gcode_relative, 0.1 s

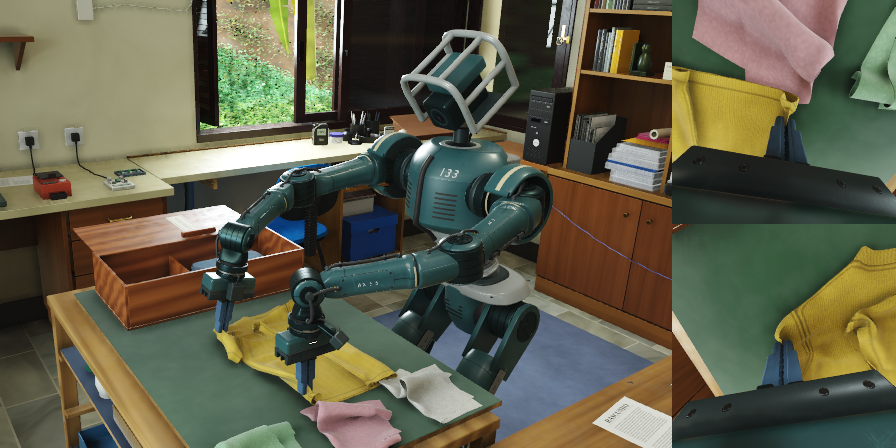R 654 -78 60, 20 -1 -98, -98 0 -20, 2. L 618 210 46, 0 0 -100, 100 -1 0, 2. Base. Camera 1245 1151 764, -56 -76 -32, -81 58 3

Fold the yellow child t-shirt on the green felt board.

T1 G91 G1 X-0.9 Y0.0 Z0.6 A0.0 B0.0 C0.0 S1.8
T2 G91 G1 X0.0 Y0.0 Z0.0 A0.0 B0.0 C0.0 S0.6
